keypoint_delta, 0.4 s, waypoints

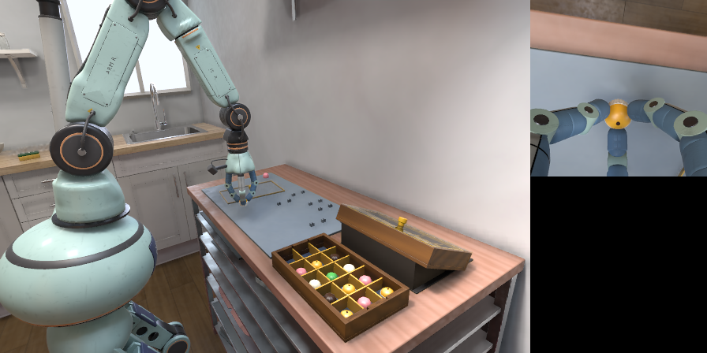R -96 347 828, -1 100 0, -12 0 99, 19, tips 0 -17 146, 14 9 147, -16 8 147. Base. Camera 425, -2 32 95, 100 8 0

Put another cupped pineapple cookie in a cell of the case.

R544500409499500513501500482t500506497i493494496m509496496
